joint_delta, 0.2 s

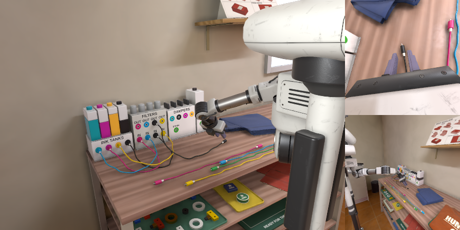R joints 56 101 -109 100 -120 89 119, 794 -225 54, 22 -64 -74, -95 -32 0, 27. Torso joints 618. Base. Camera -80 507 532, 84 -45 -31, -49 -87 -6

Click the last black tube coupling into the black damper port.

R506482480476475469485500
